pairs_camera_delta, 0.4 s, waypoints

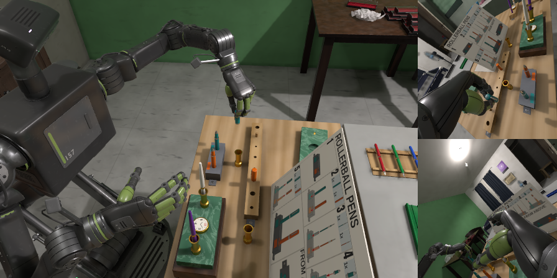R -108 78 665, 41 -65 64, 87 7 -48, 96, tips 15 -12 123, 21 106 124, 4 106 125, -13 107 122, -28 104 102. L 90 -87 994, 5 72 69, -55 -56 62, 7, tips 16 -35 124, 24 -57 125, 6 -58 125, -10 -42 56, -22 -41 52. Camera 801, -5 -72 -69

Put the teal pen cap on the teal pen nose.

R: position x=+0 y=+0 z=+0 | L: position x=-65 y=+17 z=-23 rotation rx=+0.1 ry=+1.0 rz=+1.4 grip=-7 thumb thumb_x=+0 thumb_y=-10 thumb_z=-3 index index_x=-1 index_y=+6 index_z=-2 middle middle_x=+0 middle_y=+5 middle_z=-2 ring ring_x=+0 ring_y=+0 ring_z=+0 little little_x=+1 little_y=+0 little_z=+0
